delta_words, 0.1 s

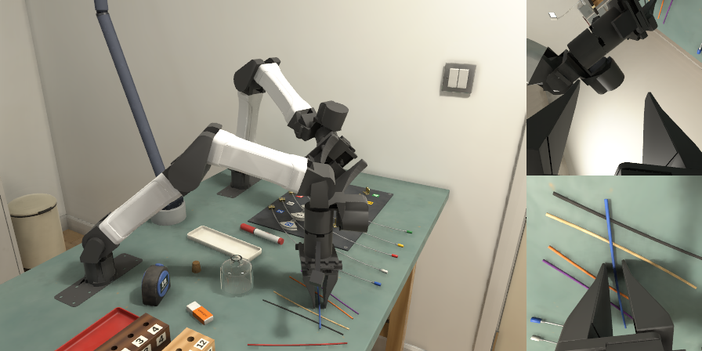R 112 556 704, 2 100 -2, -100 2 0, 19. L 140 391 892, 4 23 -97, 73 66 18, 75. Camera 568, 0 37 93, 100 0 0

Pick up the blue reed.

R left 2 tipaway 0 close 4 L right 0
